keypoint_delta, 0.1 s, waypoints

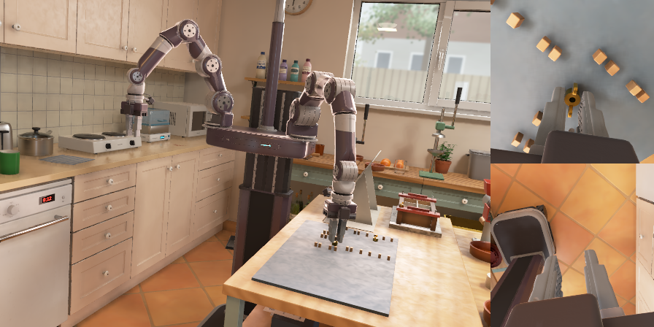R -428 225 1688, 0 100 0, -93 1 37, 27. L 343 453 1322, 0 100 0, -99 0 -16, 17. Base. Camera 486, 2 18 98, 100 -10 0

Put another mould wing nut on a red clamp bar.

R500500500500500499500500499 L500500500517500503483500497
